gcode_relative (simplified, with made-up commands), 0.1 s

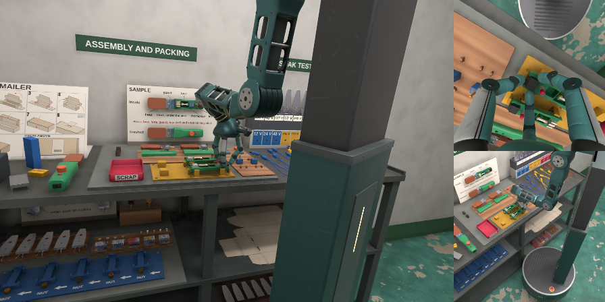R 329 -133 63, -3 -5 -100, 44 89 -5, 30, tips 0 -18 152, 22 13 152, -22 13 152. Base. Camera -313 537 357, 67 -70 -27, -70 -71 8

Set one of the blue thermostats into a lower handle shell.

G91 G1 X0.0 Y0.0 Z2.0 A0.0 B0.0 C0.0 S29.0
